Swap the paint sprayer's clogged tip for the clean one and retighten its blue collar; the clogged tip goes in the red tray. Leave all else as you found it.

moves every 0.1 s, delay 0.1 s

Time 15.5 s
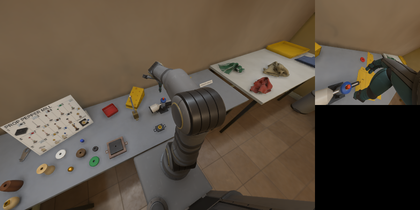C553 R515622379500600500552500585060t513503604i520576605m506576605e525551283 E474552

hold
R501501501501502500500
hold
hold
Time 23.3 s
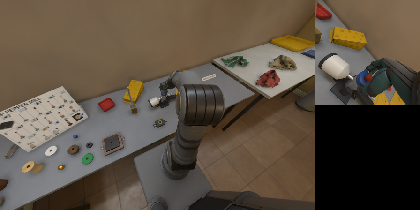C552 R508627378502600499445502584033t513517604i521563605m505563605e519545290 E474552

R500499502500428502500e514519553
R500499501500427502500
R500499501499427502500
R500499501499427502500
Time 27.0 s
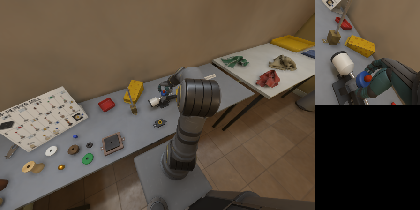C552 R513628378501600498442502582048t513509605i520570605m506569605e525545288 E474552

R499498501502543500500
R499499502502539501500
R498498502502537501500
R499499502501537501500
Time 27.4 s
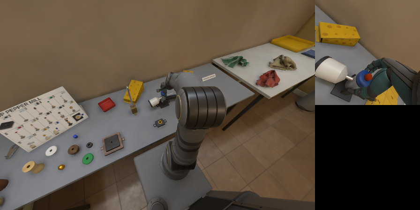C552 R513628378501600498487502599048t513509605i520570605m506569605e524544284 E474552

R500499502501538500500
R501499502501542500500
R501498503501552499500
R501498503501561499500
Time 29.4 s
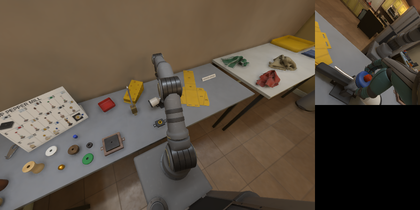C552 R507627378500600500526500403048t513509605i520570605m506569605e508569326 E474552

hold
R500500500
Rt500504500i500495500m500495500
R500500500500499500500t500505500
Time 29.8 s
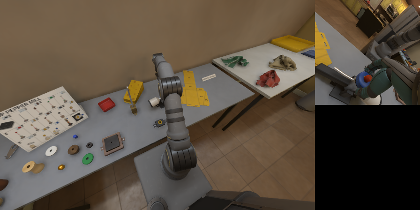C552 R508627378500600500525500403046t513510605i520569605m506569605e509569327 E474552

Ri500495500m500495500
R500500500500498500500t500504500i500495500m500494500
R500500500500494500500t500504500i500495500m500494500
R500500500500485500500t500499500i499500500m500499500
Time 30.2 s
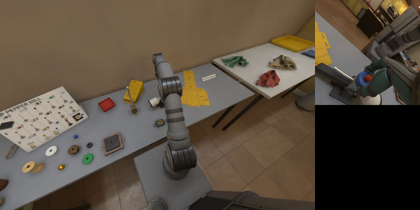C552 R508627378500600500527500404037t513514605i520563605m506563606e508569326 E474552

R500500501500472500500t500506499i499498500m500497499
R500500501500455500500t500514498i499494499m499494498
R500499501500441500500t501520496i499490498m499491497
R500499500500432500500m500491497
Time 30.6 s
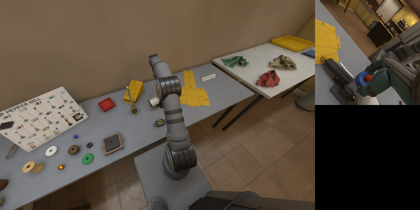C552 R508627378500600500563500422035t513515605i520563605m505563605e506565322 E474552

R500499500500429500500t500519495i499489498m500489497
R500499500500427500500
R500499500500427500500
R500499500500427500500
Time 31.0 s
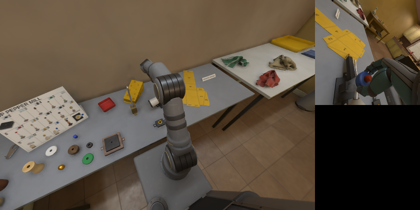C552 R508627378499600500599501489034t513515604i520562605m505562605e506554309 E474552

R500499500500427500500
R500499500500427500500
R499499500500427500500
R499499499500428500500
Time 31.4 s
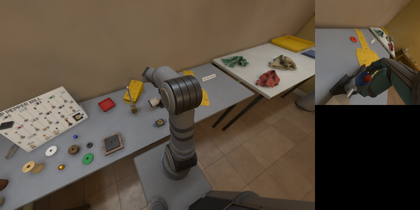C552 R513627379499600499577501564034t513515604i520561605m505561605e519546294 E474552

R499499499500432500500
R500499499501442500500
R500499499501452500500
R500499500501459500500
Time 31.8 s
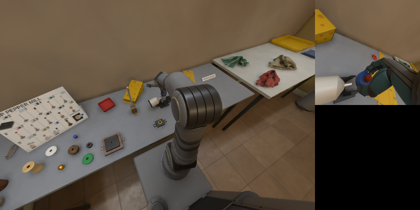C552 R507627378500600499521501598034t513516604i520563605m505563605e516544284 E474552

R501499500501462501500
R501499500500463501500
R501499501500463501500t499518496
R501499501500462501500
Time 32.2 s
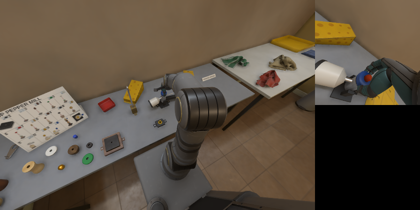C552 R508627378501600499480501598034t513517604i520563605m505563606e518544284 E474552

R500499501500456501500
R500499501500446502500
R500499501500436502500
R500499501500430502500
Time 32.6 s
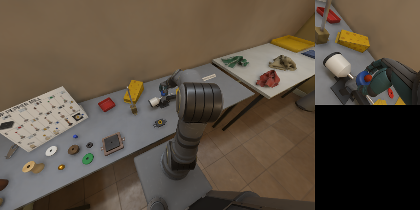C552 R508627378502600499433502574034t512517604i520563605m505563606e519545291 E474552

R500499501500427502500
R500499501499427502500e513527556
R500499501499427502500
R500499501499427502500
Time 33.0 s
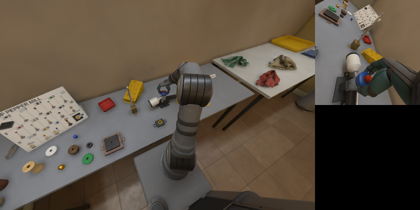C552 R513627378501600500400501503034t512516604i520562605m505562605e528552308 E474552

R500499501499427501500
R500499501499427501500
R500499501499427500500
R500499501499427500500
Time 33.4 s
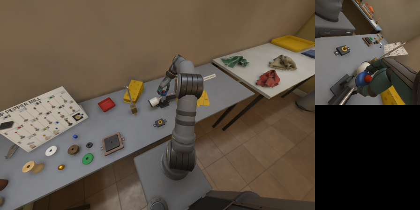C552 R513627378500600501428501431034t512516604i520562605m505562605e528563322 E474552

R500499501499433500500
R500499501499442500500
R500499501499458500500
R500499501499475500500
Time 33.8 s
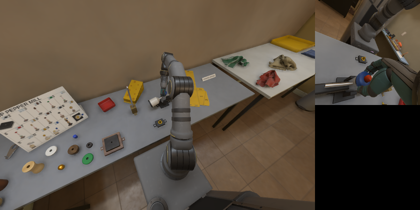C552 R508626378500600500484500401034t512516604i520562605m505562606e518570328 E474552

hold
hold
hold
hold
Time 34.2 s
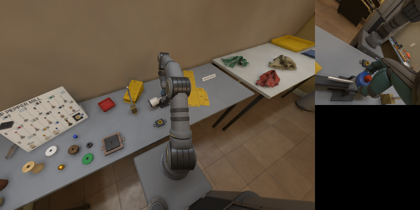C552 R508626378500600500494500400034t512516604i520562605m505562606e517570328 E474552

hold
Rt500510498i499495499m501494498
R499499500500502500500t499500500i500499500m500499500
R499499500500504500500t500499500i500501500m500501500
R499499500500508500500t500499500i500501500m500501500
R500500500500519500500t500498500i500502500m500502500
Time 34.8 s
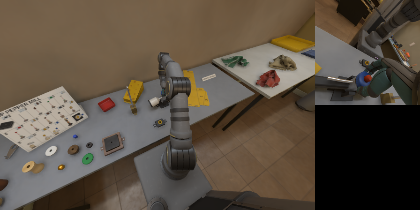C552 R508626378500600500491500400038t512514605i520564606m505564606e517570328 E474552

R500500500500531500500t500498500i500503500m500503500
R500500500500547500500t500495500i500506500m500505500
R500500500500559500500t501496500i500504500
R500499500500567500500t501498500
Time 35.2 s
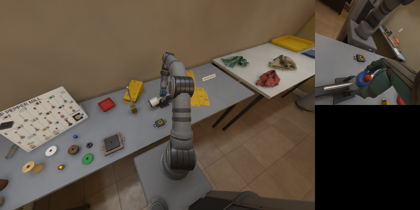C552 R507626378500600500450500413046t512510605i520569606m505569606e521567326 E474552

R501499500500570500500
R500498500500571501500
R501499500500571501500
R500499500500572501500
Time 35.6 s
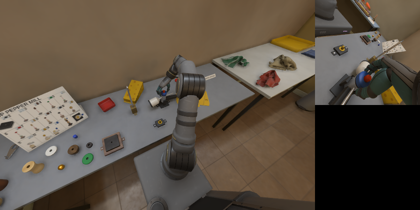C552 R507626378500600500404501471047t512509605i520569606m505569606e524557314 E474552

R501499500500572500500
R501499500500572500500
R501500500500571500500
R502500500500572500500
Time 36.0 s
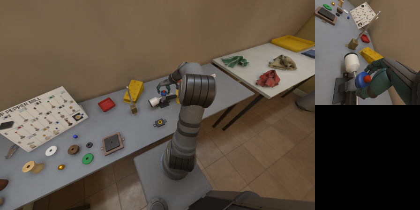C552 R512627379501600500411501546047t512509605i520569606m505569606e528548299 E474552

R501500500500570500500
R501500500501561500500
R500499501502551501500
R500499501502543501500
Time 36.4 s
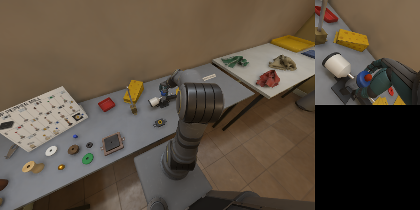C552 R513627378501600498461502592047t512509605i520569606m505569606e525544286 E474552

R499498501501540501500
R499499501501538500500
R499498502501538500500
R500498503501538500500
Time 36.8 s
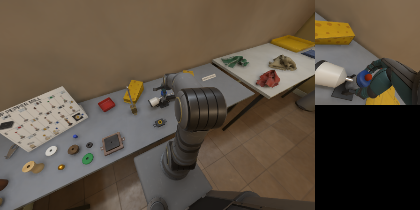C552 R513627378500600498502502600047t512509605i520569606m505570606e524544283 E474552

R500499503501543500500
R501499503501553499500
R501499503502563499500
R501498503502569498500
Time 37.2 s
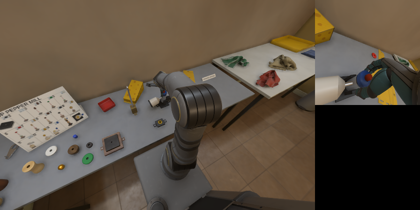C552 R512627378499600497552503586047t512509605i520569606m505570606e521545288 E474552

R501498502502571498500
R501499501501572498500
R500499500501572499500
R500500499500572499500
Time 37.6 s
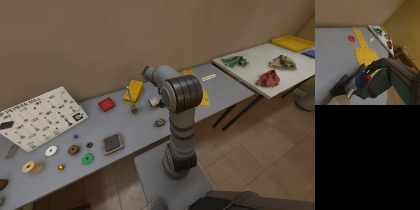C552 R513627379499600500597501525047t512509605i520569606m505570606e516550303 E474552

R500500499500572499500
R500500499499572499500
R500500499499571499500
R500500499499571499500
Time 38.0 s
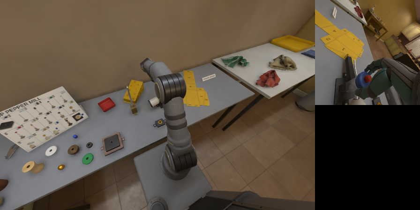C552 R508626378500600500585501448047t512509605i520569606m505570606e506560317 E474552

R500500500499566500500
R500499500499557500500
R500499500499543500500
R500499500500526500500
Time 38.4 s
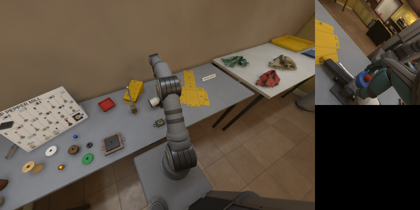C552 R508626378500600500536500407047t512509605i520569606m505570606e507568326 E474552

hold
hold
hold
hold
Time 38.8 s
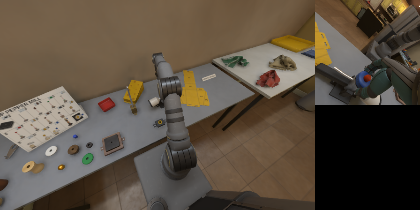C552 R507626378500600500525500403047t512509605i520569606m505570606e508569326 E474552

hold
Rt500506500i500495500m500494500
R501500500500499500500
R501500500500498500500i500495500m500494500
R501500500500496500500t500504500i500494500m500494500
R500499500500488500500t500499500i500494500m501499500
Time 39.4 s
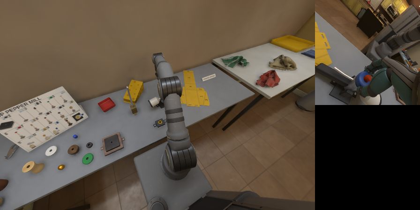C552 R508626378500600500527500404038t512514605i520564606m505564606e508569326 E474552

R500499500500477500500t500503500i500498500m500498499
R500500501500460500500t501511498i499496499m500495498
R500500501500445500500t501518496i499493498m500491497
R500499501500434500500t501514497m500493498
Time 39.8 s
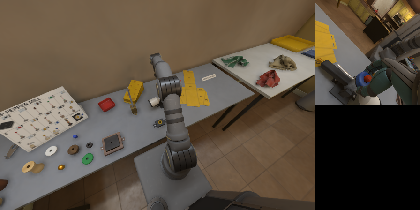C552 R508626378500600500552500414035t513515605i520563606m505563605e506565323 E474552

R500499500500429499500t500512498e501466462
R500499500500427499500t500513498m500493498
R500499500500427499500
R500499500500427500500t501515497m500493498
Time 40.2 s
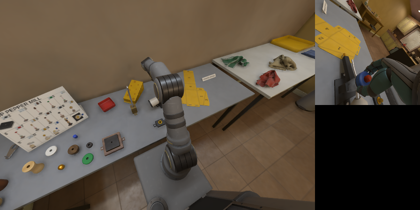C552 R508626378500600500596501473035t513515604i520562605m505562605e507554310 E474552

R500499500500427500500t501516497i499493499m500492498
R500499500500427500500t501518496i499492499m500491498
R500499500500427499500t501519495i499491498
R500499500500428499500
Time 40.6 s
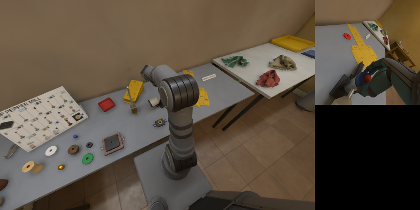C552 R513627379499600500586501551034t513515604i520562605m505562605e519546294 E474552

R500499499500430500500
R500499499500439500500t500519496
R500499500501449500500
R500499500501457500500
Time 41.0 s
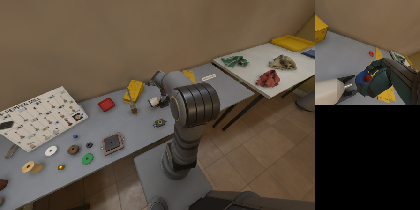C552 R513627378500600498529502596034t513517604i520563605m505563606e523544284 E474552

R501499501501461501500t500516496m501489496
R501499501500463501500
R501499501500463501500
R501499501500463501500
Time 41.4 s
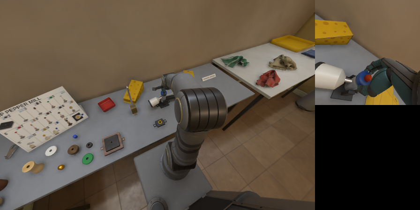C552 R508626378501600499488501599034t513517604i521564605m505564605e518543283 E474552

R500499501500459502500
R500499501500449502500
R499499502500439502500
R499499502500431502500
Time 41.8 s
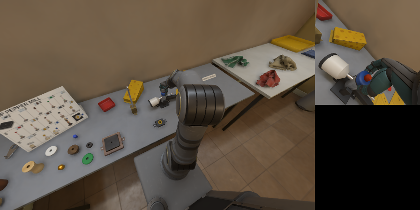C552 R508626378502600499444502583034t513517604i521564605m506564605e519545290 E474552

R499498501500428503500
R500498501500427503500
R500499500500427502500
R500499500500427501500
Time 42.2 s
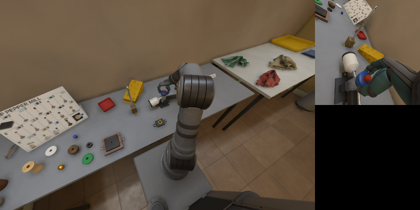C552 R513626378501600500402501519034t513516604i520562605m506562605e528552307 E474552

R500499500500427501500
R501499500499427501500t499518496m500491497
R501499500499428501500
R501499500499428500500
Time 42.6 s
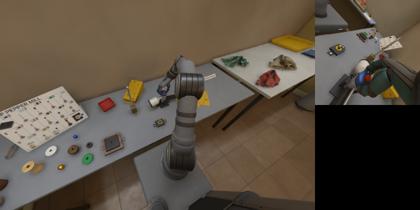C552 R507626378500600500417500444034t513516604i520562605m506562605e522562321 E474552

R500498500499431500500
R500498500499440500500
R500497501499453500500
R500496500500470500500
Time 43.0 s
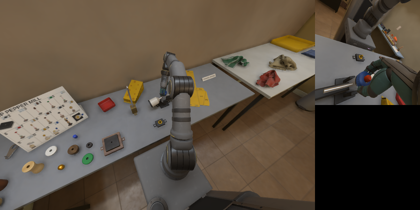C552 R508626378500600500475500403034t512516604i520562605m506563605e517570328 E474552

R500495500
hold
R500496500500498500500t502518496
R500496500
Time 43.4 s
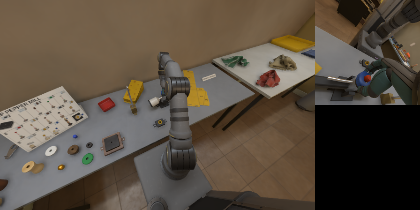C552 R508626378500600500494500400034t512516604i521562605m506563605e516570328 E474552

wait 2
R500498500t501512498i499494499m500493498
R500499500500502500500t500503500i500499500m500498500
R500500500500504500500t500499500i500501500m500501500
R500500500500508500500t500499500i500501500m500501500
